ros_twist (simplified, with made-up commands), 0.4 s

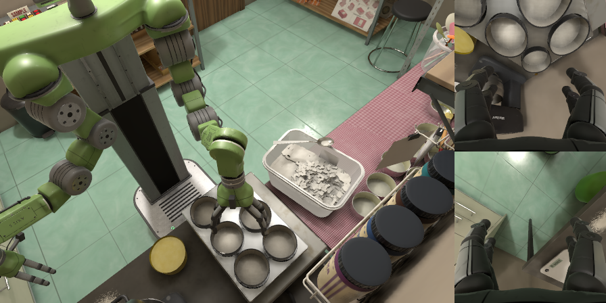R 217 -577 97, 0 0 -100, 81 59 0, 126, tips 18 -74 147, 18 74 147, -18 74 147, -18 -74 147. L 608 9 269, 36 -23 -90, 71 70 10, 120, tips 18 68 147, 18 -68 147, -18 -68 147, -18 68 147. Base. Camera 843 -146 1032, -49 31 -82, 63 77 -8

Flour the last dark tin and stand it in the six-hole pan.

finished: true
